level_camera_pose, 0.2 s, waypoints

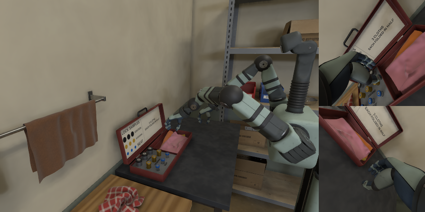R 290 490 1160, 4 100 -1, -91 4 40, 30, tips 13 18 104, 18 61 105, 3 61 105, -10 61 102. L 72 453 989, -12 99 5, 91 13 -40, 30, tips 12 -18 105, 17 -60 105, 4 -60 105, -10 -61 102. Base. Camera 616, -1 30 95, 100 2 0
R572622540504600499409504540030t500500500i500500500m500500500r500500500 L518613497488599505591513460030t500500500i500500500m500500500r500500500 B500500500

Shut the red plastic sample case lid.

R580621540503600499409503541030 L518609497483598508589519459029r500501500
